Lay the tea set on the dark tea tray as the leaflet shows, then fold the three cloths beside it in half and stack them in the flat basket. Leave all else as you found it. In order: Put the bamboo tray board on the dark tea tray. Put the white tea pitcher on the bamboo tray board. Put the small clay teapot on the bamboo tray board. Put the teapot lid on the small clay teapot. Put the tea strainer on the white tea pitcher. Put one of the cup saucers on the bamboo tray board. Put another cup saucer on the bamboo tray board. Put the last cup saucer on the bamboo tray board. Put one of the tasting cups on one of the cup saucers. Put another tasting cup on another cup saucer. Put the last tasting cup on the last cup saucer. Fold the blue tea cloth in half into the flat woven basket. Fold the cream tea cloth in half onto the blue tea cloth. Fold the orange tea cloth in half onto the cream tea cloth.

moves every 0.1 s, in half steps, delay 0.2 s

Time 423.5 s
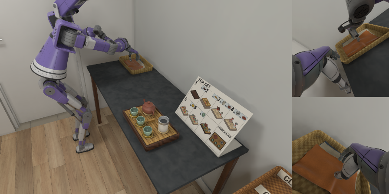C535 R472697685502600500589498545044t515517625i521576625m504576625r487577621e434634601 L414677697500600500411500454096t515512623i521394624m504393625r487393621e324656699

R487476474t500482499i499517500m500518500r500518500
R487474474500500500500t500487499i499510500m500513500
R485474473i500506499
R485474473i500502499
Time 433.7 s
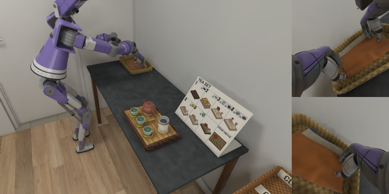C535 R485700669491599495588510545027t515527624i521569625m504569625r487568622e439634592 L450693702501600501411501454030t515476625i521431626m504431625r488430621e354661691

R484496484504500493500m500500501 L500514500
R484500484504500493500t500495501m500501500 L500512500501500498500
R484500484504500493500 L500512500
R483500482502500493500e511504468 L500512502
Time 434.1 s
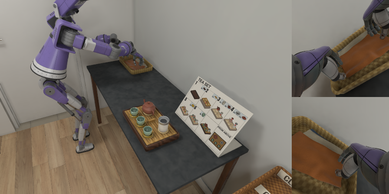C535 R482699666495600498589505546029t515526624i522569625m504569626r487570622e442635585 L450696702502600501411503454030t515476625i521431626m504431625r488430621e354661690

R483500482502500493500i499500500e509502471 L502512500500500498500
R484500485504500493500 L502512500
R486502487503500495500 L500510500501500498500
R489502488501500496500 L500508500
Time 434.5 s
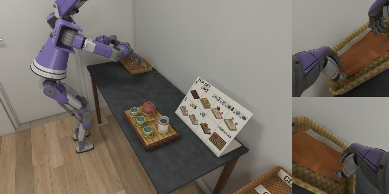C535 R478699663502600501589498546031t515524624i521569625m504570625r487570622e444637577 L451699702504600502411504454030t515476625i521431626m504431625r488430621e353662689

R492500492 L500506502
R495500495502500500500
L500502500
hold
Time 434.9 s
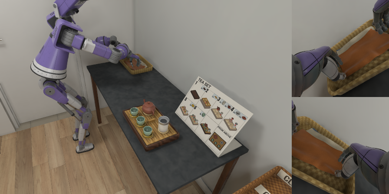C535 R477699661504600502589495545031t515524624i521569625m504570625r487570622e444638574 L451700703504600502411505454030t515476625i521431626m504431625r488430621e352663689

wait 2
R499502496i500501500r500497500 L500502498t500499500i500501500m500501500r500501500
R498506492t501510498i500495499m500498500 L501506496
R498508490t500502500i500499500m500499500 L502508493
R496508493498500500500t500508499i500496500m500498500 L502508493498500500500
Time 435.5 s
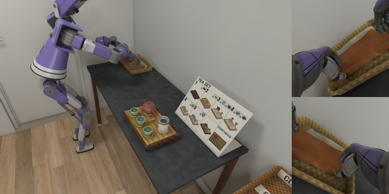C535 R476700660504600503589495545031t515524624i521570625m504570625r487569622e444639573 L451700702504600502411505454029t515476625i521431626m504431625r488431621e352663689

R496508491t501519494i500489497m500494498 L500510494
R498510490t500501500i500499500m500499500 L501510496499502502500
R500512492t499493502i500503501m500500501 L501510496
R499512494 L503510497
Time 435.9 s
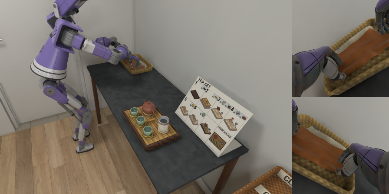C535 R476701659504600502589496546017t516534623i521564624m504567625r487567622e444639572 L451702701504600502411504454028t515475625i521432626m504432625r488431621e352663688

R499512496 L501512498
R500512498 L500510500
R500512500 L500510500
R500512500 L500510500
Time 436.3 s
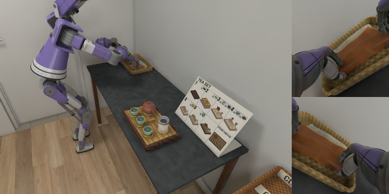C535 R476704657504600502589496546024t515528624i521567625m504567625r487567622e443641571 L451704700503600501411503455028t515475625i521432626m504432625r488431621e353664687

R500510500 L500508500
R500506502 L500504500
L500502500
hold
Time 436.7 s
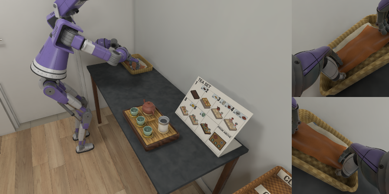C535 R476706657504600502589496545025t514527625i521567625m504567625r487567622e443642571 L451706700503600501411503455028t515475625i521432626m504432625r488431621e353664687

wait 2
R500502498 L502502500
R500504498 L502504500
R502506500 L500504500
R500506500 L500506500500498500500
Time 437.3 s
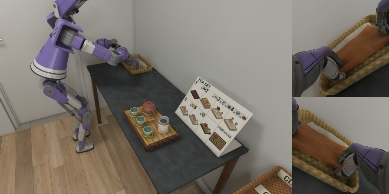C535 R475707657504600502589496545025t514527625i521567625m504567625r487567622e443642571 L452707700503600501411503455028t515475625i521432626m504432625r488431621e353664686

R500506500499500502500 L500506500
R500506500 L500506500
R500504500
R500500500 L500500500
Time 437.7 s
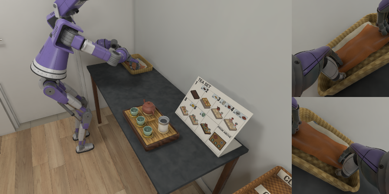C535 R476708657503600501589497546025t514527625i521567625m504567625r487567622e442642572 L452708700503600501411503454028t515475625i521432626m504432625r488431621e353665686

Lm500499500
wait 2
Ri501500500
hold
Rt501502500i501499500m500499500r500499500 Lt500498500i500501500
Rt501506500i500495500m500495500r500494500 Lt500494500i500506500m500504501r500505500
Rm500495500 L500500500502500500500
R500500500501500498500t500505500i499495500m500495500r500494500 Lt500494500i500506500m500505500
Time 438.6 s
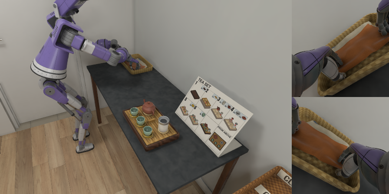C535 R476708657503600501589497546025t515527625i522567625m504567625r487567622e442642572 L452708700503600501411503454028t515475625i521432626m504432625r488431621e353665686

Rt500505500i500495500m500495500r500494500 L500502500500500498500t500495500i500506500m500506500r500505500
R500502500t500505500i500495500m500495500r500494500 L500504500500500498500t500495500i500506500m500506500
R502502500t500505500i500494500m500495500r500494500 Lt500494500i500506500m500506500r500505500
Rt500505500i500494500m500494500r500494500 Lt500494499i500507499m500506499r500505500
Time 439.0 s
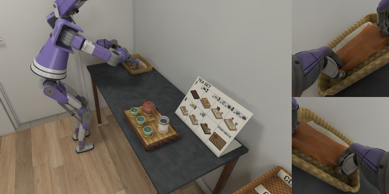C535 R476708657504600502589496546013t515533625i521561626m504561626r487560622e442643572 L452708700504600502411504454016t515468625i521439626m504437626r488437621e353665686

R502502500t500505500i500494500m500494500r500494500 Lt500493499i500507499m500506499r500505500
Rt500506499i500493499m500494499r500494500 Lt500494499i500506499m500506499r500505500
Rt500508499i500493499m500493499r500494499 L498504500i500505500m500505500r500505500
Rt500508499i500494498m500493499 Lt500494499i500505499m500505500r500505500
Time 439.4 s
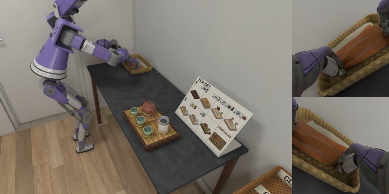C535 R476708657504600502589496546002t515538625i521554626m504554626r487551622e442643572 L452708700505600502411505454003t515464625i521447626m504444625r488444622e353665686

Rt500504499 Lt500498500i500506499m500506500r500505500
Rt501515495i499491497m501495497 Lt500498499i500502499m500506499r500505500
Rt503531486i497483493m501491494 Lt500487496i499507497m501504498r500504500
R500502500t505545475i496475488m502487492 Lt502469487i498515493m501508495
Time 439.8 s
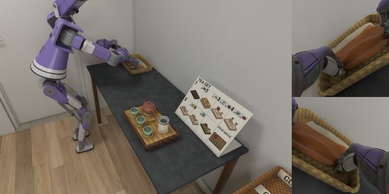C535 R476708657504600502589496546000t515538626i522552626m503552627r487547621e442643572 L452708700505600502411505454001t516464626i522448626m504447626r488449622e353665686

Rt506547472i495474486m501485491 L498504500t505455477i497523488m501512493
Rt506544473m503488493 Lt506453473i498525486m501511493
Rt506544474m503489494 Lm502511494
hold
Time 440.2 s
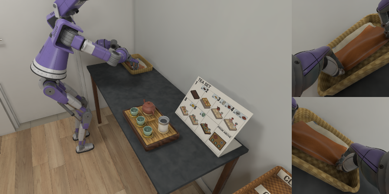C535 R476708657504600502589496546000t515542625i522550626m503549624r487547621e442643572 L452708700505600502411505454000t514462625i519451625m503452624r488453622e352665686

hold
Ri496473485 Li497527485
Rm502487493 Lt506455473
hold
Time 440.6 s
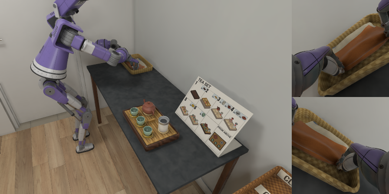C535 R476708657504600502589496546000t515543625i522551626m504549625r487547621e442643572 L452708700504600502411505454000t516461625i521450626m503454623r488453622e352665686

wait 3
R502500501 L502502500t506456474
R502498501 L502498501
R504492501501500498500 L502494501502500500500
R504488501 L503488503
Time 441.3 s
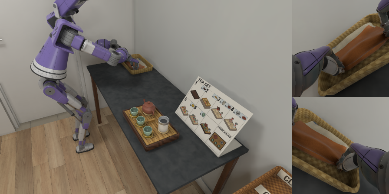C535 R476707657504600502589496546000t515544625i522552626m503549625r487547621e442643572 L452708700504600502411505454000t516460625i521449626m503454623r488453622e353665686

R504486501501500498500 L502486501501500498500
R504488501501500498500 L505486503
R505488503501500496500 L505486503501500498500
R505486503 L505486503501500498500
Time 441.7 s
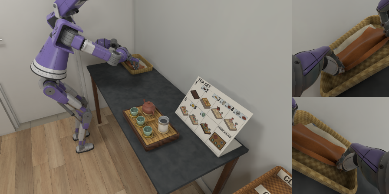C535 R477705657505600503589494546000t515544625i522552626m503549625r487547621e443642571 L452705701505600503411506455000t516459625i522449626m503454623r488453622e353664686

R505486503501500498500 L505488503501500498500
R507488502 L507486502501500498500
R507488502501500498500 L507486502501500498500
R505488503501500498500 L505486505501500498500
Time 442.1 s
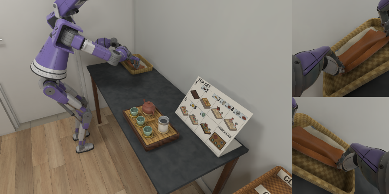C535 R478702658508600504589491546000t515544625i522552626m503549625r487547621e443641571 L454702702507600504411508455000t516459625i522449626m503454623r488453622e353664687

R505488503501500498500 L505488505501500498500
R505488503501500498500 L505490503501500496500
R505490503501500498500 L504490501
R504494501 L502494501
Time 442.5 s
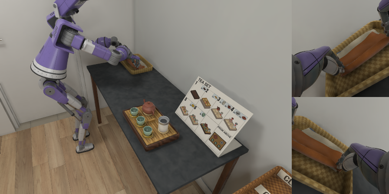C535 R480699659510599505588489546000t515544625i522552626m503549625r487547621e444640571 L455699702510599505411511455000t516459625i522449626m503454623r488453622e354663687

R502494501 L503494503502500500500
R502496501
L502498500
hold
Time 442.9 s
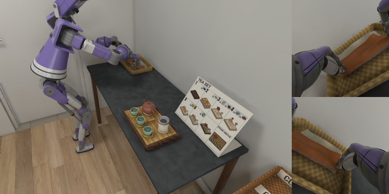C535 R480698659510599505588488545000t515544625i522552626m503549625r487547621e444640571 L456698703510599506412512455000t516459625i522449626m503454623r488453622e354663687

L500500500
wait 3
R502496501501500498500 L502496501500500498500
R505492503 L505492503
R509486504501502498500 L510484506501500498500
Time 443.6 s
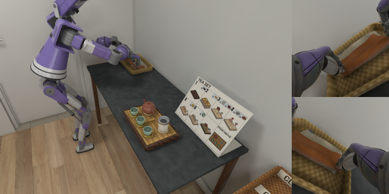C535 R481697659511599506588488546000t515544625i522552626m503549625r487547621e444640571 L456698703511599506412512455000t516459625i522449626m503454623r488453622e354663687

R512482505 L512480507503500495500
R514480505501500498500 L513478509502500493500
R514478507501500496500 L513478509503500495500
R514478507501500496500e507484504 L515476509503500495500
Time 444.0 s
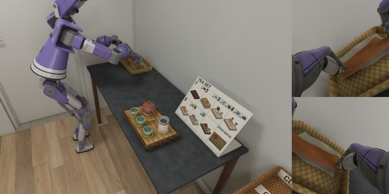C535 R482694660512599506588486545000t515544625i522552626m503549625r487547621e444639571 L458694704513599507412515455000t516459625i522449626m503454623r488453622e355662688

R514478507501500498500 L515476509503500495500
R516478504501500498500 L515476509502500493500
R514476507501500498500 L515476509502500493500
R514476507501500498500 L515476509503500495500
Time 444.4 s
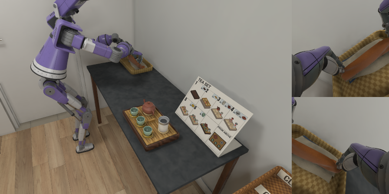C535 R486689662515599507588483545000t515544625i522552626m503549625r487547621e446635572 L462688706518598509413520456000t516459625i522449626m503454623r488453622e358661689

R514476507501500498500 L515476509503500495500
R514478507501500496500 L515476509502500493500
R514478507501500496500 L515476509502500493500
R512478505503500497500 L512474507503500495500
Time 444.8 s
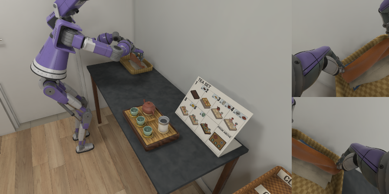C535 R489684663517598508588482545000t515544625i522552626m503549625r487547621e447634573 L465684708521597511413524456000t516459625i522449626m503454623r488453622e360660689

R512476505503500497500 L512474507503500495500
R512474505 L510474508502500493500
R512474505501500496500 L510474506502498493500
R509474504501500496500 L510472506502498493500
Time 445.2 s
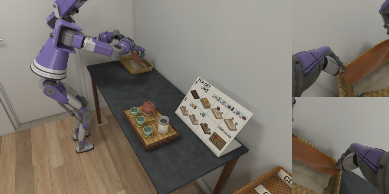C535 R492679664519598510587479544000t515544625i522552626m503549625r487547621e447632574 L468678710525596513414528456000t516459625i522448626m503454623r488453622e362658690

R507476502501500498500 L509472504503500495500
R507474502503500497500e506484499 L508472506505500495500
R507474502503500495500 L508474506505498495500
R507474502501498496500 L510474508502498493500
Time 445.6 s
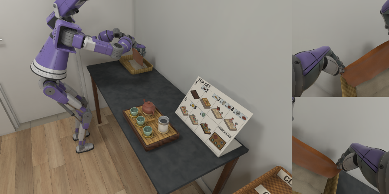C535 R494673665522597511586476544000t515544625i522552626m503549625r487547621e448629574 L470671711530594515416533457000t516459625i522448626m503454623r488453622e363657690

R509474502501498496500 L514476507502498493500
R512474505 L517480510503498495500
R514478507503500497500 L522486513503498495500
R516484508503498497500 L522492515
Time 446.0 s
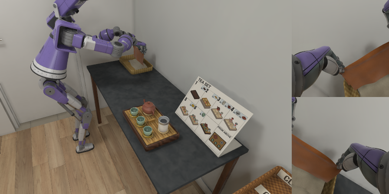C535 R495668666524596512585473545000t515544625i522552626m503549625r487547621e449627574 L473667713533593517418538456000t516459625i522448626m503454623r488453622e365656690

R521488509501498496500 L524496513503500497500
R519492510501498496500 L521498509503500497500
R516496508 L517496510501498496500
R514496507 L515498509
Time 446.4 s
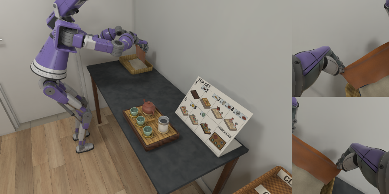C535 R500665668527595514584470545000t515544625i522551626m503549625r487547621e449625576 L478665716536591520420541457000t516459625i522448626m503454623r488453622e370653690

R512496505501500498500 L512498505501500498500
R507498502 L507498504
R504500501 L505498503
R502500501
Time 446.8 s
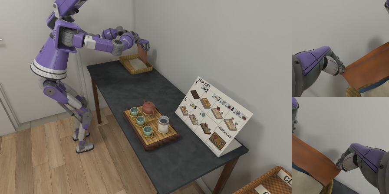C535 R502664669528595515583469546000t515544625i522551626m503549625r487547621e449624577 L481665717537591520421542456000t516459625i522448626m503454623r488453622e371652689

hold
hold
hold
hold
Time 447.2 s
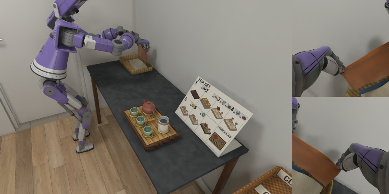C535 R503664670528595515583469545000t515544625i522551626m503549625r487547621e449624578 L481664717537591520421542456000t516459625i522448626m503454623r488453622e372652689

hold
hold
hold
hold
